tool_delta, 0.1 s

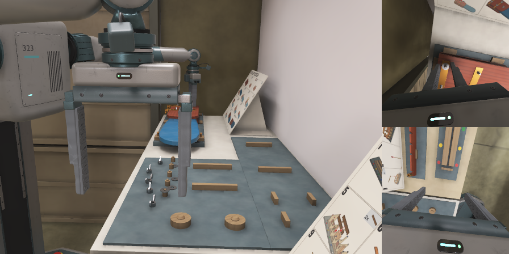R -78 183 400, 0 100 0, -100 0 3, 128. L 13 287 1681, 0 100 0, 31 0 -95, 35. Base. Camera 360, 0 24 97, 100 -2 0

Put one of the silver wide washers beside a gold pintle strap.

R500500500 L500500498500500500499 B500500500
